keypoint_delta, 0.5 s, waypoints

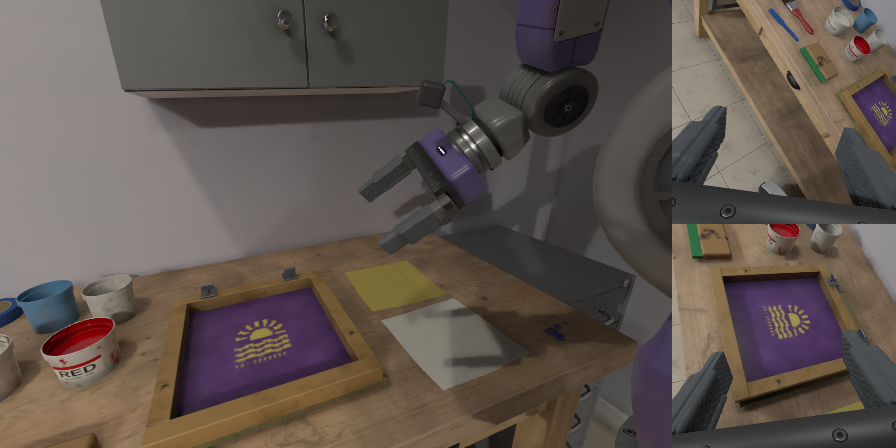R 53 128 394, -78 61 14, -15 -40 91, 94. L -63 25 -192, -63 63 46, 36 -28 89, 94. Camera 1264, -1 33 94, 100 4 0

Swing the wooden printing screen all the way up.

R500499500 L500466501500501499500501499
